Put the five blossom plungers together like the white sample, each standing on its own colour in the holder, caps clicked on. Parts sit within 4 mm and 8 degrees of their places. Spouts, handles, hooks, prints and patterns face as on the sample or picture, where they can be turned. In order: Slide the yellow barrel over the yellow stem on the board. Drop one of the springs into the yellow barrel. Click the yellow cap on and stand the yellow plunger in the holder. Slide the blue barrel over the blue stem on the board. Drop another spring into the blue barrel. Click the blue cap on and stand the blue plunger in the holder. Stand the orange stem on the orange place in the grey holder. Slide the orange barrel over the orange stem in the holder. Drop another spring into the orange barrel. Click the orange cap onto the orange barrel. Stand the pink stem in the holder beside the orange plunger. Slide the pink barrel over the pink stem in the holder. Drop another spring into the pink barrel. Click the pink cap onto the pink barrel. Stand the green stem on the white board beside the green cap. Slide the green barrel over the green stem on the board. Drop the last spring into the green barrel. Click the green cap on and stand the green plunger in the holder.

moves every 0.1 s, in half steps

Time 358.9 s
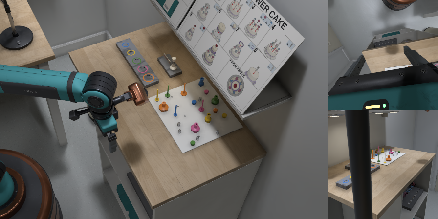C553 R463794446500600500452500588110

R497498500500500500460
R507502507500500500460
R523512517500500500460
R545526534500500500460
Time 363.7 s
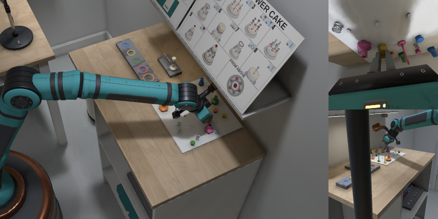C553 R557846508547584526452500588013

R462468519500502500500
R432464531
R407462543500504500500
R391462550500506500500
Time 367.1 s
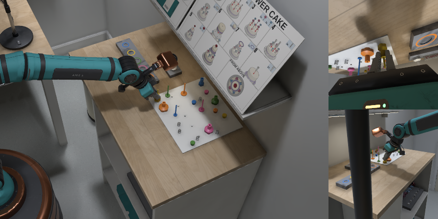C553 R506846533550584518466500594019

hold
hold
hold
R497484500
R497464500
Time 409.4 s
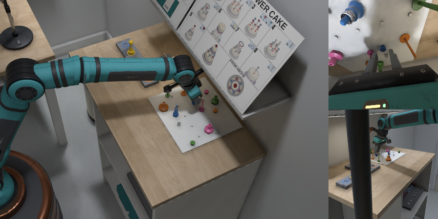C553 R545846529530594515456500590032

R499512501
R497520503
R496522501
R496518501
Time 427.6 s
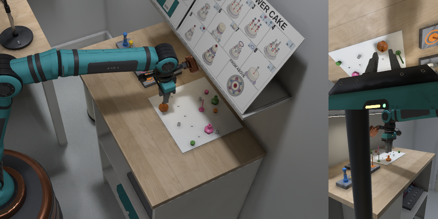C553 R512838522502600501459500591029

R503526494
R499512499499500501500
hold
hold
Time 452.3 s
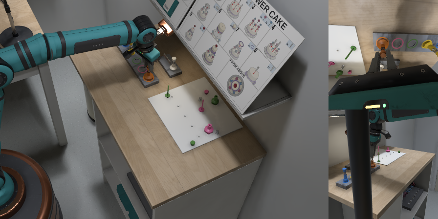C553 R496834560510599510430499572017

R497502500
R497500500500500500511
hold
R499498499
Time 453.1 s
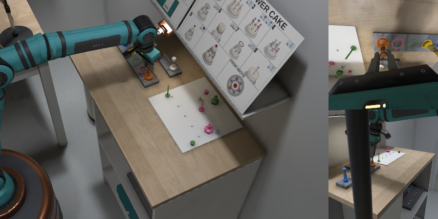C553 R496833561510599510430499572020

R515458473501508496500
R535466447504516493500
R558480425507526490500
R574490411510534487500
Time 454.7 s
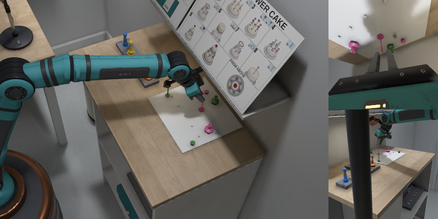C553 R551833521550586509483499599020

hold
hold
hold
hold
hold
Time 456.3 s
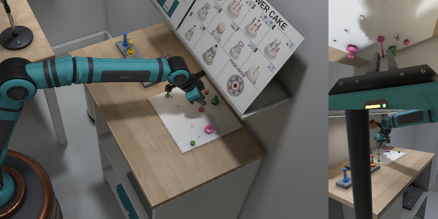C553 R552840521552585508486499599020

R497506500
hold
R497498500
hold
R499498501500500500480
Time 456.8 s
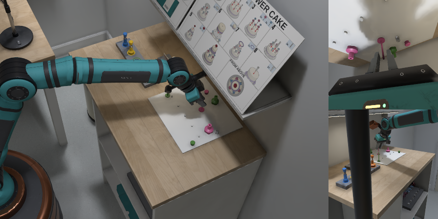C553 R552841521552585508486499599020

hold
R497496500
R497496500
R494494500
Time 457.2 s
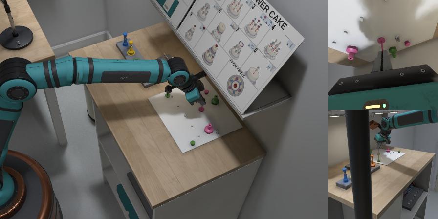C553 R552841521552585508486499599003

R486486503
R470478504
R438476509
R407480512
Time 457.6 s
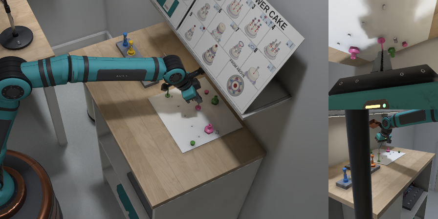C553 R547838522552585508486499599003

R381484515
R367484518500498500500
R362484521500496500500
R362484526500496500500
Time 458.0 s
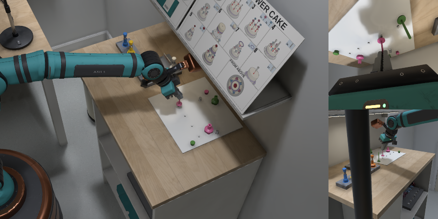C553 R526836525553584509485499599003

R363482536500492500500
R367480546499490501500
R376478560499486501500
R383476573500484503500
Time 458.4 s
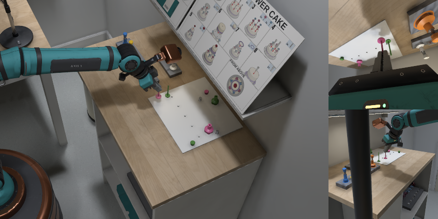C553 R505833533552584511479500598003

R393476588501480501500
R402474600501480501500
R420476612501478501500
R440482623500478500500
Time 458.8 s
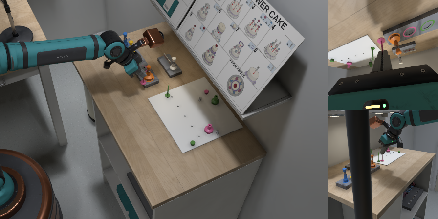C553 R490829549551585517469500595003

R468490632500478500500
R491500632501480501500
R506516613503484500500
R513528586503488500500
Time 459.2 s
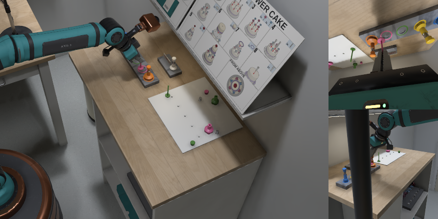C553 R489830569548585522459500591003

R510530552501492499500
R506526523
R500518506
hold
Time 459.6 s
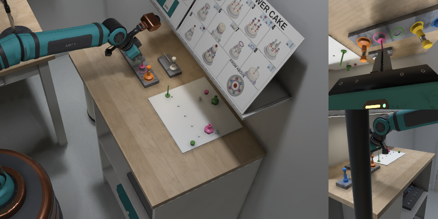C553 R490835574548585523456500590003

hold
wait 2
R500500497
R500508494501498501500
R501514493
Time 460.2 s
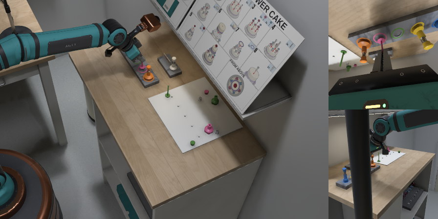C553 R490835573548585523456500590003

R500516494
R500512497500500500500
hold
hold
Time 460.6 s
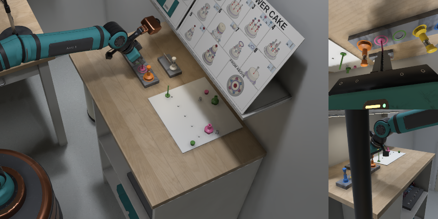C553 R490838573547585524456499590003

hold
R499498499500500500526
hold
hold
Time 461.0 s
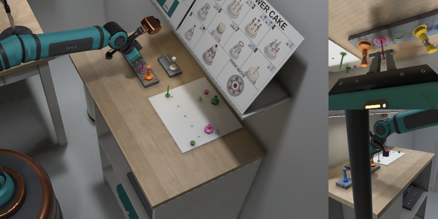C553 R490838573547585524456500590026

hold
R499494499
R497478497
R496458490
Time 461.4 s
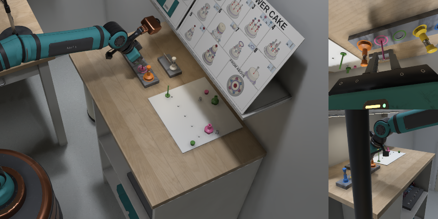C553 R490837573547585524456500590029

R487442465499500501500
R480440435499500504500
R481458400497500506500
R489482380497500506500
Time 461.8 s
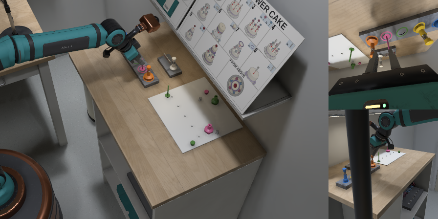C553 R488829565546586523456500590029

R509504368497500506500
R528516367497500506500
R547520370497500506500
R560516374497500506500
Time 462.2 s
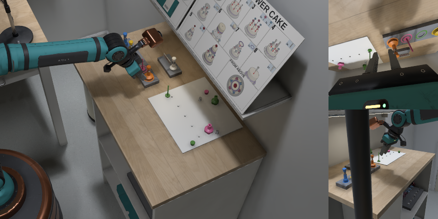C553 R491831544543587522455499590029

R571510379496500504500
R580500385
R587492392497502503500
R593488398497502503500
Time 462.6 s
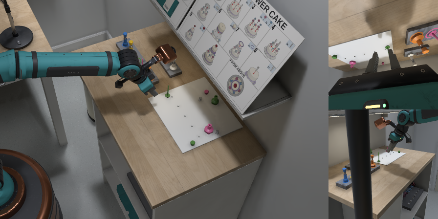C553 R504832525541589521455499589029

R603486408
R610488415499500501500
R617492424499500501500
R621498431
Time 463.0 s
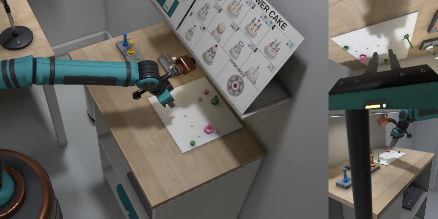C553 R521830510539590521456499590029

R624504440
R627510446
R627516451
R623524456
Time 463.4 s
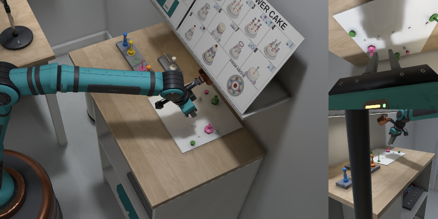C553 R542832501539590520456499590029

R606532461499500499500
R583536473
R551532483
R525526491
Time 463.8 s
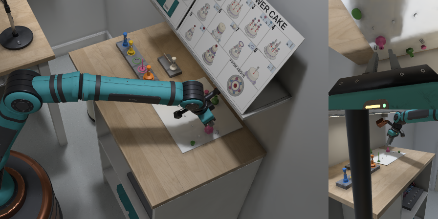C553 R557838495539590520456499590029

R506516497
hold
hold
hold
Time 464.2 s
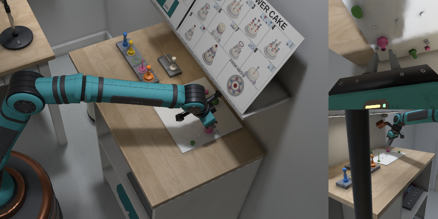C553 R558840495539590520456500590029

R499496501
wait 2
R496504501
R494516503
R494526503
R496528501
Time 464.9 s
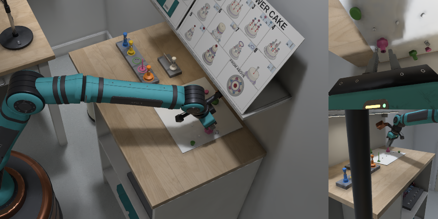C553 R558842495539590520456500590029

R496524501
hold
hold
hold
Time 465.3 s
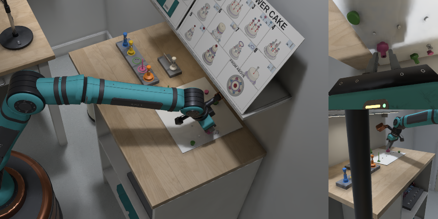C553 R558846495539590520456500590029

hold
R497496500500500500471
hold
hold
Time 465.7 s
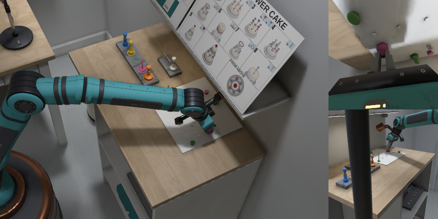C553 R558846495539590520456499590013

hold
R492490503500498500500
R482482507500492500500
R462474516500482500500
R438472526500468500500
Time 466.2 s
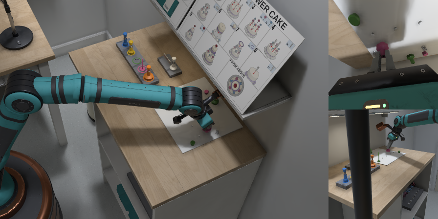C553 R555843497538590522451500587013

R417474536500460500500
R405476542500454500500
R400472544500452500500
R398470549500452500500
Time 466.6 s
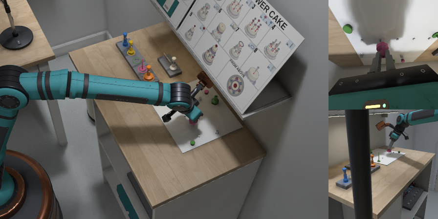C553 R540840503532590530430500572013

R394464553501452501500
R390458560501452501500
R389452567501452501500
R389448576501452501500
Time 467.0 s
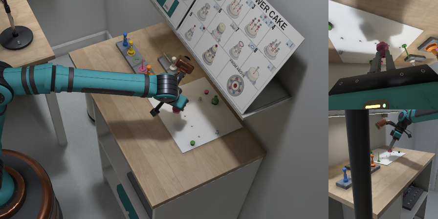C553 R523834513523590538414500551013

R390446583500452500500
R393450588500450500500
R400454598500450500500
R411460604501450501500
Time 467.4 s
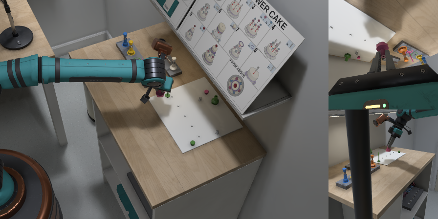C553 R507826527512590542403501526013

R423466609500452503500
R434474615500452503500
R444478619501452501500
R453482622501450501500
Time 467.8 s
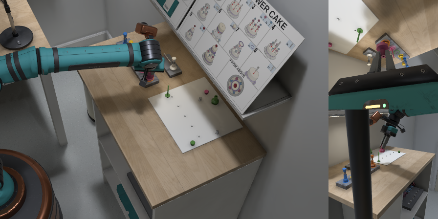C553 R496822546500590544400500499013

R458486622501450501500
R462490623500450500500
R468494615500454500500
R472504602500456500500
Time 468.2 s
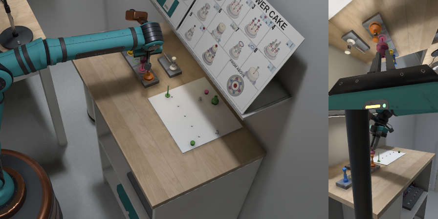C553 R491821565488590542404500472013

R481510576501464501500
R486516545501476501500
R492514520
R496508504
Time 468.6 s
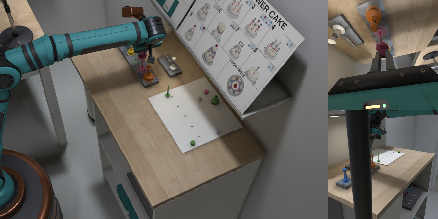C553 R489823573482590540409500459013

R497504500500498500500
hold
hold
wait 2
R500506500
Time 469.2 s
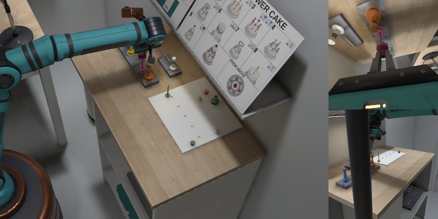C553 R489824573482590540409500459013

R500524503
R501544504
R500558503
R499564501
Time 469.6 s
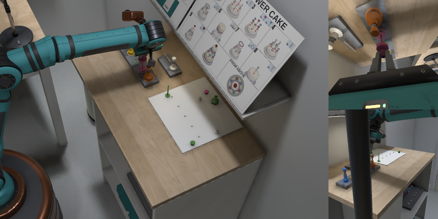C553 R489830573482590540409500459013

R497568500
R497560500
R499548499
R499530499
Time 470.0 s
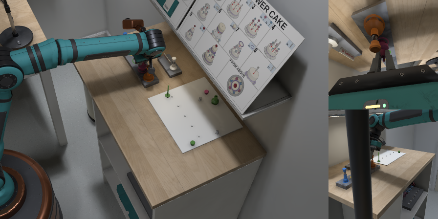C553 R489840573482590540409500459013

R499516499
hold
hold
R497500500500500500512
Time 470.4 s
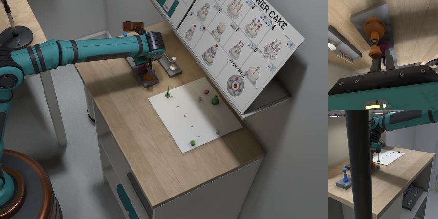C553 R489842573482590540409500459013

hold
hold
hold
R499492499
R499476499
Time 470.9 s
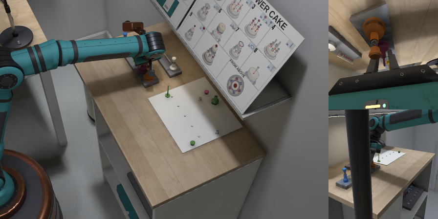C553 R489843573482590540409500459025

R500456497
R499434493
R499420484
R497420466
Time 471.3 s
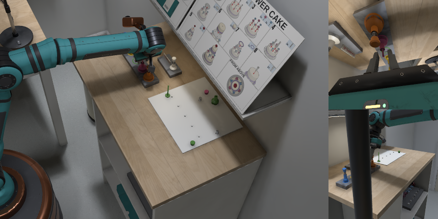C553 R489834572482590540409500459025

R498432448
R501460428
R502490415
R504518411
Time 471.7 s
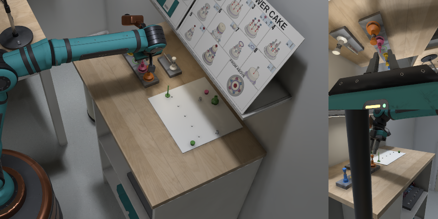C553 R489826562482590540409500459025

R505536412
R508548418
R511554421
R517556424
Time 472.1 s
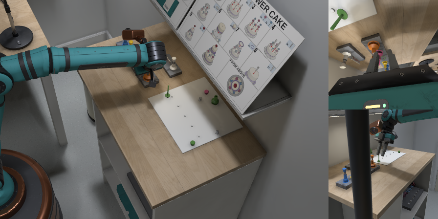C553 R491833549482589541409500459025

R521556425
R532554431
R542552435499500499500
R556546440
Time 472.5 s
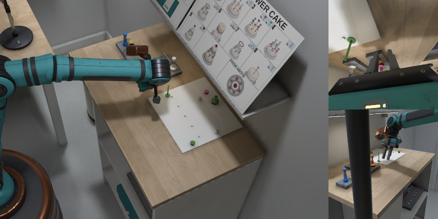C553 R496843537482589541409500459025

R569536447
R579520457496502499500
R588508468496504499500
R592496481494506497500
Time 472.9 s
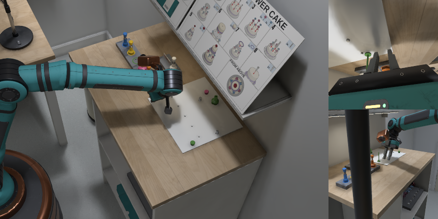C553 R508847529482590540409500460025

R595490495494506497500
R595490507494506497500
R595490512494506497500
R595490515496506496500
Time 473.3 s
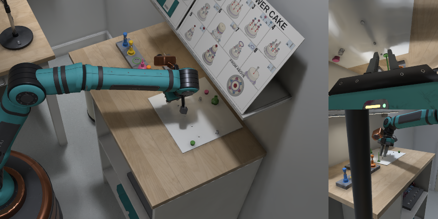C553 R524846529484591537407499463025

R593490519496506496500
R595492521494506497500
R593494522494506497500
R589496521494506497500
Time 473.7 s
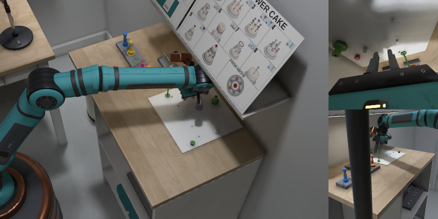C553 R539845532487593535406499466025

R579498519
R554502514497504497500
R528504508
R509502503497502497500
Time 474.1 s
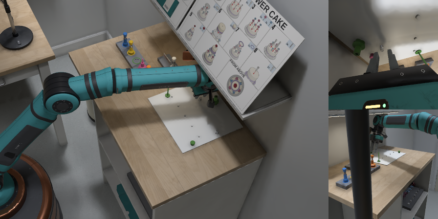C553 R550846534488593533405500468025

hold
hold
hold
hold
R496500501
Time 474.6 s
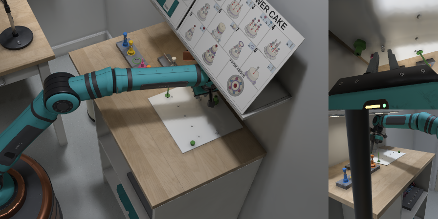C553 R551846534489594533405500468025

R496508501
R494516500
R494520500
R497520500
